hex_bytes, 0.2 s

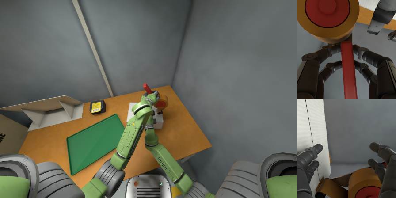R -17 603 448, -14 5 99, 0 -100 6, 90, tips 18 -53 147, 18 53 147, -18 53 147, -18 -67 144. L 25 483 471, 21 47 86, -93 38 1, 15, tips 19 15 145, 18 -15 145, -18 -13 145, -18 18 147. Base. Head 0 48. Camera 806, 0 74 67, 100 0 0

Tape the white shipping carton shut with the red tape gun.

7C57CF6E580080080049B80080080080080080080080080080084F80C7B991F7D68158027D0FF5800800800800800800800800800800800800800800800800800
